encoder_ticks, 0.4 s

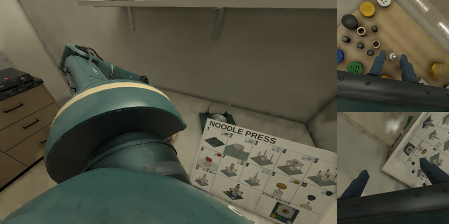R joints 132 27 -115 104 -55 79 -115, 407 -91 361, 0 0 -100, 0 100 0, 110. L joints 70 110 -108 84 -58 79 -147, 133 571 101, -16 -48 -86, -95 31 1, 32. Torso joints 475. Base. Head 66 42. Camera 63 77 590, 30 69 -66, 92 -40 0
3548,2355,738,3231,1424,2950,743,110,2843,3294,814,3001,1391,2945,376,32,475,0,0,2048,2804,2521

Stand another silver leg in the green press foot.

3549,2355,738,3232,1424,2950,743,110,2838,3250,746,2966,1426,2877,344,32,475,0,0,2048,2804,2521
